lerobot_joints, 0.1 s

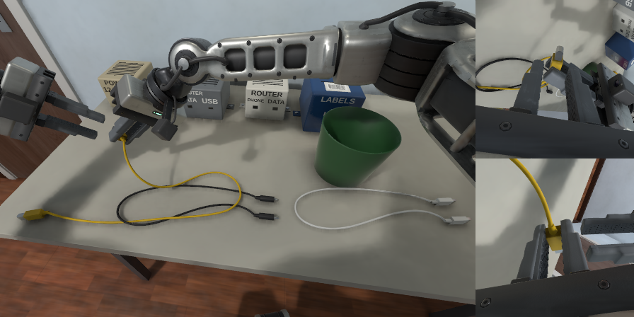R joints 93 12 -98 84 -68 36 -138, 464 157 908, 5 76 -65, -35 62 70, 15. L joints 85 65 -82 97 125 -64 -132, 472 199 933, 12 -72 -69, 35 -62 71, 25. Torso joints 315. Base. Head -9 47. Camera 119 -12 1187, 67 -11 -74, -16 -99 0
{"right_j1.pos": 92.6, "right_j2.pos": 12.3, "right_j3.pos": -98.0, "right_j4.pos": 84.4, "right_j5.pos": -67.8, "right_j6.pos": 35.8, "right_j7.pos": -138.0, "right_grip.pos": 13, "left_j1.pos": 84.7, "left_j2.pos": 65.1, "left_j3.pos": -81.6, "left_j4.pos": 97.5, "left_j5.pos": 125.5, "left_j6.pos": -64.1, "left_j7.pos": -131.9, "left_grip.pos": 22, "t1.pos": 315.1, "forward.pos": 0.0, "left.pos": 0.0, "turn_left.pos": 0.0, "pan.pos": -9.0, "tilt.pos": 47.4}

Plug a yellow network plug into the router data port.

{"right_j1.pos": 95.7, "right_j2.pos": 17.0, "right_j3.pos": -101.5, "right_j4.pos": 88.4, "right_j5.pos": -69.9, "right_j6.pos": 38.0, "right_j7.pos": -133.0, "right_grip.pos": 0, "left_j1.pos": 88.0, "left_j2.pos": 67.8, "left_j3.pos": -82.6, "left_j4.pos": 105.9, "left_j5.pos": 123.2, "left_j6.pos": -63.5, "left_j7.pos": -121.4, "left_grip.pos": 25, "t1.pos": 315.2, "forward.pos": 0.1, "left.pos": 0.0, "turn_left.pos": 0.0, "pan.pos": -9.0, "tilt.pos": 47.3}
